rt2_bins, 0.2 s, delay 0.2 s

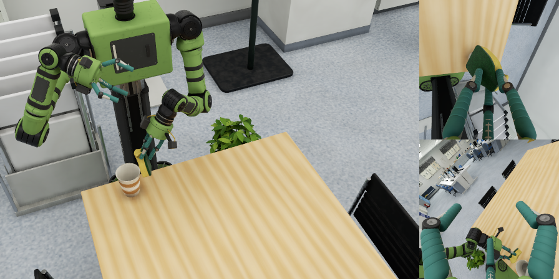R 414 -92 1281, 58 75 -31, 79 -61 0, 102. L 350 -55 928, 10 -55 -83, 63 -61 48, 30. Camera 1465 -255 2105, -66 26 -71, 37 93 0

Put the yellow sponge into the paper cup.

0 128 128 128 128 128 128 0 122 114 127 129 145 145 186
